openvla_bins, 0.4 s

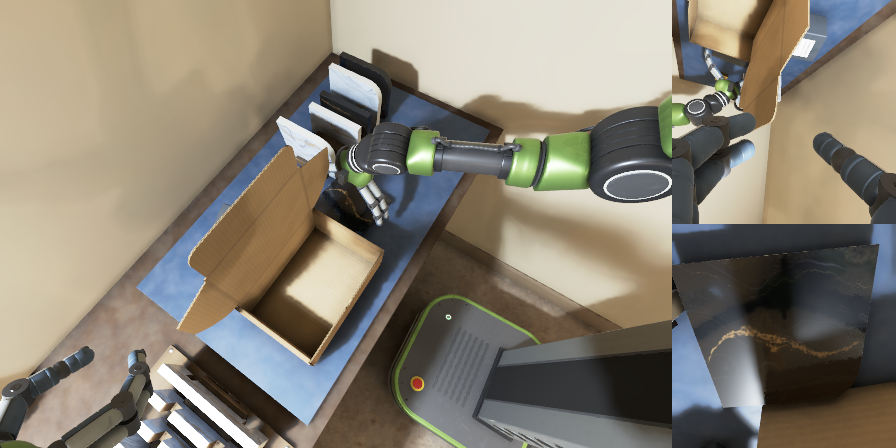R 34 -64 829, -4 49 87, 76 58 -29, 126, tips 0 -99 130, 12 95 133, -12 95 133. L -235 147 356, 14 -45 88, -99 -13 9, 43, tips 0 31 145, 12 -30 147, -12 -30 147. Base. Camera 795, -4 -41 -91

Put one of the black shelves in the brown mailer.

128 138 150 128 128 128 255 128 132 132 128 123 132 128 123 132 128 128 128 128 128 128 89 128 128 128 128 128 128 128 128 128 128 128 128
